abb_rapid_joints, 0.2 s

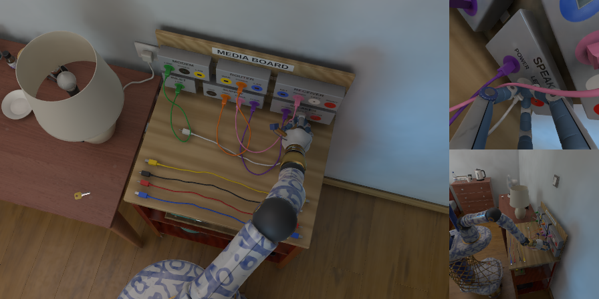R joints 39 60 13 92 -34 -33 69, 712 -265 846, 89 -9 -46, 13 -90 42, 3, tips 0 -12 146, 2 1 141, -10 10 146. Torso joints 524. Base. Camera 92 -105 2248, 33 4 -94, 12 -99 0
MoveAbsJ [38.6,59.7,12.6,92.4,-34.1,-32.9,68.6], vmax, fine, tool0;
g_MoveTo 2.9;
Set_thumb [0.0,-11.8,145.9];
Set_index [1.8,1.1,140.7];
Set_middle [-10.4,10.1,145.8];
Set_torso [523.6];
Set_base [0.0,0.0,0.0];

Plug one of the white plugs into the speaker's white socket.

MoveAbsJ [38.7,59.8,12.7,92.3,-34.2,-32.8,68.7], vmax, fine, tool0;
g_MoveTo 0.0;
Set_thumb [0.0,-3.8,141.9];
Set_index [0.8,1.1,140.7];
Set_middle [-0.4,1.1,139.8];
Set_base [0.1,0.0,0.0];
